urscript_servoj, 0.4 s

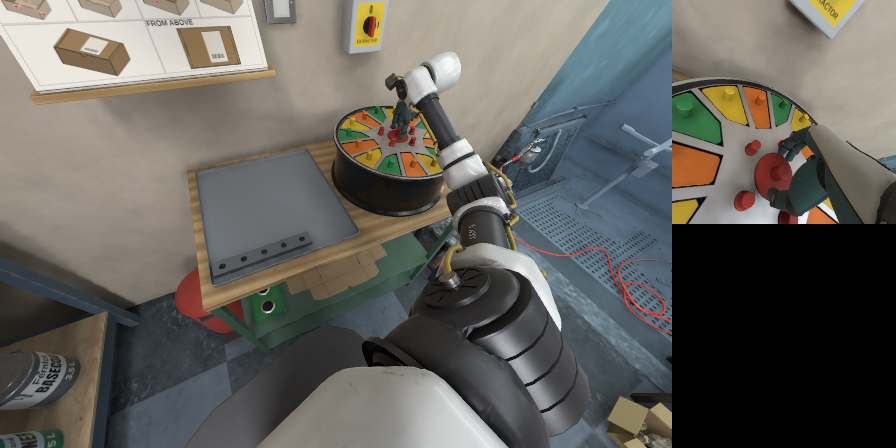R joints 35 64 79 43 -81 24, 479 -668 986, 0 0 -100, 80 -60 0, 46, tips 15 16 124, 24 77 126, 6 77 125, -10 41 62, -22 40 56. Torso joints 281. Base. Head -40 49. Camera 93 -56 1371, 44 -42 -80, -63 -77 5
servoj([0.6120, 1.1127, 1.3827, 0.7486, -1.4177, 0.4205])
rq_move(132)
set_thumb([0.015, 0.016, 0.124])
set_index([0.024, 0.077, 0.126])
set_middle([0.006, 0.077, 0.125])
set_ring([-0.010, 0.041, 0.062])
set_little([-0.022, 0.040, 0.056])
set_torso([0.281])
set_base([0.000, 0.000, 0.0000])
set_head([-0.6905, 0.8508])

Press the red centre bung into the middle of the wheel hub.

servoj([0.6612, 1.1063, 1.3779, 0.7364, -1.4588, 0.4006])
set_index([0.024, 0.077, 0.125])
set_ring([-0.010, 0.042, 0.065])
set_little([-0.021, 0.040, 0.059])
set_base([0.000, 0.000, -0.0003])
set_head([-0.6893, 0.8507])
